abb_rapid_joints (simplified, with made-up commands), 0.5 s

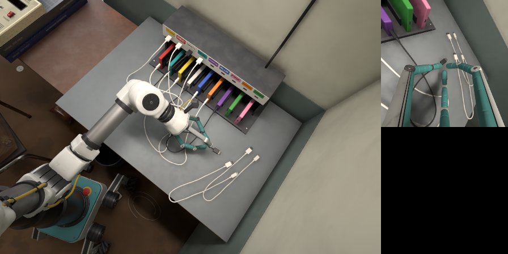R joints 9 -12 21 99 -56 -84 141, 405 -514 52, -2 -72 -70, -97 -16 19, 13, tips 0 -14 199, 10 6 199, -10 6 199. Torso joints 465. Base. Camera 180 -464 841, 32 3 -95, 33 -94 8
MoveAbsJ [8.6,-11.6,20.6,99.4,-56.4,-84.3,140.7], v10, fine, tool0;
g_MoveTo 12.5;
Set_thumb [0.0,-13.9,198.7];
Set_index [10.4,6.0,198.7];
Set_middle [-10.4,6.3,198.8];
Set_torso [465.1];
Set_base [0.0,0.0,0.0];

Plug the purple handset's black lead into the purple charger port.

MoveAbsJ [9.3,-8.0,23.2,93.8,-54.2,-81.8,144.1], v100, fine, tool0;
g_MoveTo 13.7;
Set_thumb [0.0,-13.7,199.3];
Set_index [11.6,6.7,199.4];
Set_middle [-11.2,6.8,199.6];
Set_base [0.0,0.1,0.0];
